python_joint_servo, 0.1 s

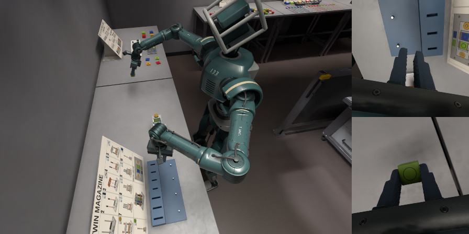R joints 103 66 -119 78 -90 56 24, 548 -493 163, 34 -8 -94, -19 -98 1, 29. L joints 85 65 -91 111 85 -87 -64, 422 302 172, 0 2 -100, 94 -34 -1, 12. Torso joints 499. Base. Camera 423 713 919, -12 -66 -74, -98 19 -1
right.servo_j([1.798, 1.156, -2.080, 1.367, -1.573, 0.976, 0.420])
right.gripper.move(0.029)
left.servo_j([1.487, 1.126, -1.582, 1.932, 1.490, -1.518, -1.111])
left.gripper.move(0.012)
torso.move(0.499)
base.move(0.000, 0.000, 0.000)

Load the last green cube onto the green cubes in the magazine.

right.servo_j([1.878, 1.179, -2.062, 1.541, -1.643, 1.073, 0.561])
right.gripper.move(0.023)
left.servo_j([1.486, 1.126, -1.581, 1.932, 1.490, -1.518, -1.111])
